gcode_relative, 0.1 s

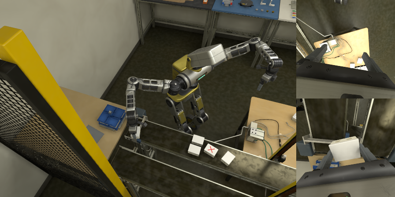R 81 -620 143, 1 0 -100, 73 -69 0, 79. L 450 277 257, 0 0 -100, 0 100 0, 110. Base. Camera 742 -906 1456, -50 33 -80, 63 77 -8

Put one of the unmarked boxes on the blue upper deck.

T1 G91 G1 X0.5 Y0.2 Z0.3 A0.0 B0.0 C0.0 S70.3
M100 (base) -14.8 0.1 -3.1
